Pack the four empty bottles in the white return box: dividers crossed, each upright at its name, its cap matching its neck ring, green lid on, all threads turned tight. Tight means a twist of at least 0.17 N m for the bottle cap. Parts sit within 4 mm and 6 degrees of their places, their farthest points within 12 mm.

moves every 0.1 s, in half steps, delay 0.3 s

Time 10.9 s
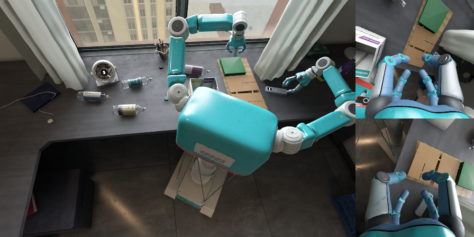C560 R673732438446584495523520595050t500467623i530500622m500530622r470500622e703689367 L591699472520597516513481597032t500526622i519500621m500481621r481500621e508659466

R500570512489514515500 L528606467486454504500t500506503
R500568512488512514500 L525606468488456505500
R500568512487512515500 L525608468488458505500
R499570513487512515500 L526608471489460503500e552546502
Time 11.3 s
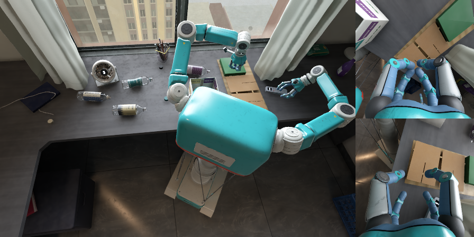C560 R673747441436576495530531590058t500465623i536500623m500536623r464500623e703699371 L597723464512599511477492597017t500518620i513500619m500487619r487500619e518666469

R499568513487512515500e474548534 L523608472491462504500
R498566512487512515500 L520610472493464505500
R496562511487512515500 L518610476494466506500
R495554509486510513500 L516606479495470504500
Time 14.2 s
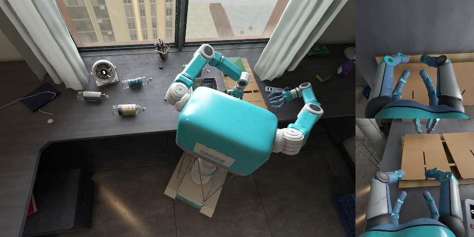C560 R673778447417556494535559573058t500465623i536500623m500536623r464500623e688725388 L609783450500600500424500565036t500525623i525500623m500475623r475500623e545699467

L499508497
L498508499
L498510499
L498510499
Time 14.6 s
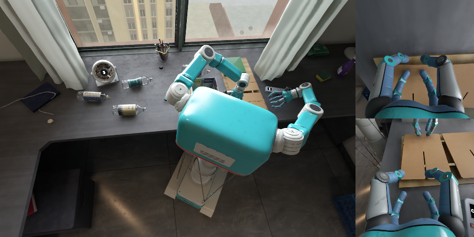C560 R673778447417556495535559573058t500465623i536500623m500536623r464500623e688725388 L609785450500600500424500565036t500525623i525500623m500475623r475500623e546700466

L498496499
L498496499
hold
hold
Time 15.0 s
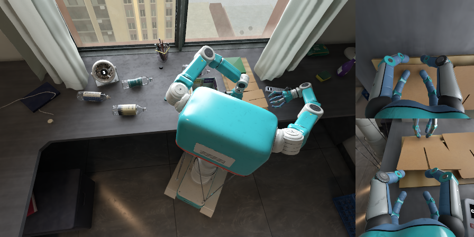C560 R673778447417556495535559573058t500465623i536500623m500536623r464500623e688725388 L609787450500600500424500565036t500525623i525500623m500476623r476500623e546702466

hold
hold
R492496498t500503500i498500500m500498500r502500500
R480496498t500505500i496500500m500496500r504500500
R472498496t500505500i496500500m500496500r504500500 Lr499500500
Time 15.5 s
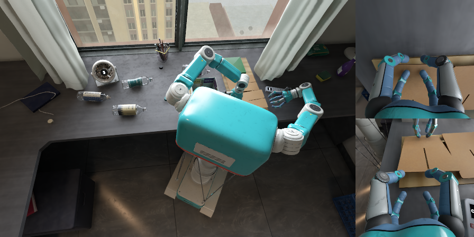C560 R673778447417556495535559573058t500465623i536500623m500536623r464500623e688725388 L609786450500600500424500565036t500525623i525500623m500475623r475500623e546701466

R467498497t500505500i496500500m500496500r504500500
R465500497t500505500i496500500m500496500r504500500
R465502497t500505500i496500500m500496500r504500500
R472504496t500505500i496500500m500496500r504500500
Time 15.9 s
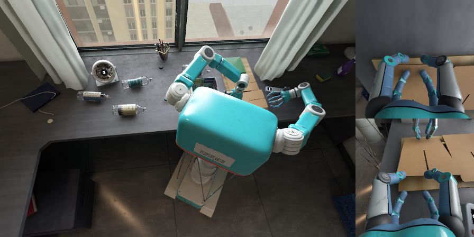C560 R670778447417556494535559573051t500469623i533500623m500533623r467500623e690725385 L609786450500600500424500565036t500525623i525500623m500475623r475500623e546701466

R479502497t500505500i496500500m500496500r504500500
R488500498t500505500i496500500m500496500r504500500 Lr500500501
Rt500505500i496500500m500496500r504500500 Lr500500501
Rt500505500i496500500m500496500r504500500 Lr501500500
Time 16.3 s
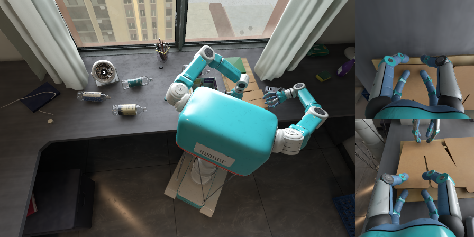C560 R663779447417556494535559573041t500475623i529500623m500529623r471500623e692725382 L609786450500600500424500565036t500525623i525500623m500475623r475500623e546701466

Rt500505500i496500500m500496500r504500500 Lr500500499
Rt500505500i496500500m500496500r504500500
Rt500505500i496500500m500496500r504500500 Lr499500500
Rt500505500i496500500m500496500r504500500
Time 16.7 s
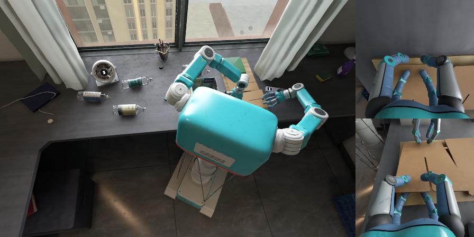C560 R661779446417556495535559573031t500481623i524500623m500524623r476500623e692725382 L609786450500600500424500565036t500525623i525500623m500475623r476500623e546701466

Rt500505500i496500500m500496500r504500500
Rt500505500i496500500m500496500r504500500
Rt500505500i496500500m500496500r504500500
Rt500506499i496500500m500496500r504500500
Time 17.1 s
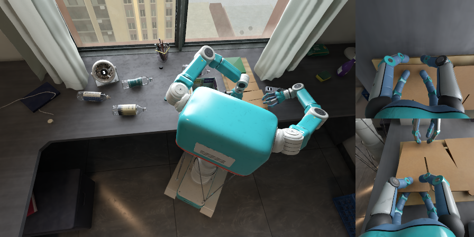C560 R661779446417556495535559573020t500487623i520500623m500520623r480500623e692725382 L609786450500600500424500565036t500525623i525500623m500475623r475500623e546701466

Rt500506499i495500500m500495500r505500500
Rt500501499i495500500m500495500r505500500
Ri495500500m500499500r499500500
Ri495500500
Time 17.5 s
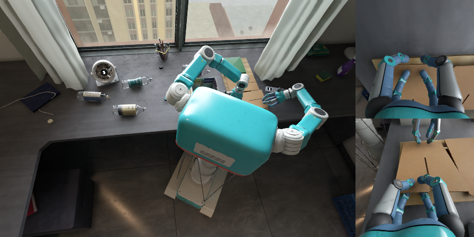C560 R661779446417556494535559573010t500492624i516500623m500516623r484500623e692725382 L609786450500600500424500565036t500525623i525500623m500475623r475500623e546701466

Ri495500500
Ri495500500
Rt500501500i494500500
Ri497500498m500498499r502500499
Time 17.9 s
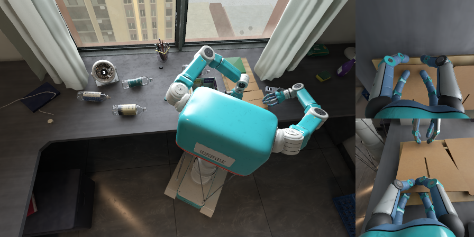C560 R661779446417556495535559573009t500492623i511500623m500514624r485500624e692725382 L609786450500600500424500565036t500525623i525500623m500475623r475500623e546701466

Rt500509495i486500491m500486493r514500493
Rt500517489i475500481m500475484r525500485
Rt500521485i469500474m500470478r530500479
R499498497501500498500t500519486i469500474r528500480
Rm500472479r527500481
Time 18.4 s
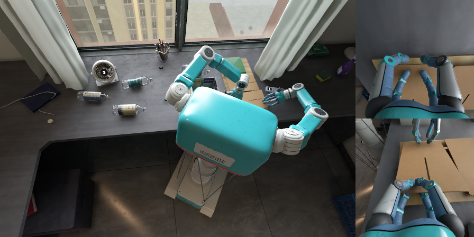C560 R661779446417556495535559573007t500493623i508500624m500514623r485500623e692725382 L609786450500600500424500565036t500525623i525500623m500475623r475500623e546701466

L501498498
L501496498
L498482499
R500496500 L493460501
